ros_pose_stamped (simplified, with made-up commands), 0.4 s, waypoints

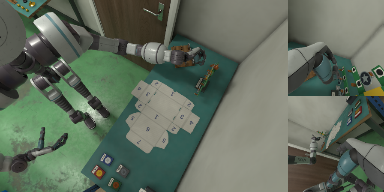R 236 -210 84, -56 83 -3, 81 53 -26, 119, tips 21 -14 152, 30 130 154, 6 130 155. L 545 890 147, 72 39 -57, 50 -86 5, 0, tips 24 -43 133, 27 -72 136, 8 -55 79. Base. Camera 739 139 1183, -26 22 -94, 67 75 0
right_pose: {position: {x: 0.2359, y: -0.2099, z: 0.0843}, orientation: {x: -0.418, y: -0.582, z: -0.245, w: 0.653}}
right_gripper: {position: 0.1190}
right_thumb: {thumb_x: 0.0214, thumb_y: -0.0136, thumb_z: 0.1519}
right_index: {index_x: 0.0299, index_y: 0.1296, index_z: 0.1536}
right_middle: {middle_x: 0.0058, middle_y: 0.1303, middle_z: 0.1545}
left_pose: {position: {x: 0.5450, y: 0.8895, z: 0.1473}, orientation: {x: -0.853, y: -0.240, z: -0.453, w: 0.101}}
left_gripper: {position: 0.0003}
left_thumb: {thumb_x: 0.0242, thumb_y: -0.0429, thumb_z: 0.1333}
left_index: {index_x: 0.0269, index_y: -0.0721, index_z: 0.1360}
left_middle: {middle_x: 0.0084, middle_y: -0.0551, middle_z: 0.0789}
base: {forward: 0.0000, left: 0.0000, turn_left: 0.000}

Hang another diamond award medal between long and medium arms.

right_pose: {position: {x: 0.2360, y: -0.2099, z: 0.0845}, orientation: {x: -0.418, y: -0.582, z: -0.245, w: 0.653}}
right_thumb: {thumb_x: 0.0212, thumb_y: -0.0135, thumb_z: 0.1519}
right_index: {index_x: 0.0300, index_y: 0.1295, index_z: 0.1536}
right_middle: {middle_x: 0.0057, middle_y: 0.1302, middle_z: 0.1545}
left_pose: {position: {x: 0.5817, y: 0.8874, z: 0.1536}, orientation: {x: -0.858, y: -0.204, z: -0.463, w: 0.086}}
left_gripper: {position: 0.0000}
left_thumb: {thumb_x: 0.0253, thumb_y: -0.0481, thumb_z: 0.1308}
left_index: {index_x: 0.0281, index_y: -0.0672, index_z: 0.1331}
left_middle: {middle_x: 0.0084, middle_y: -0.0552, middle_z: 0.0787}
base: {forward: -0.0002, left: -0.0001, turn_left: 0.001}
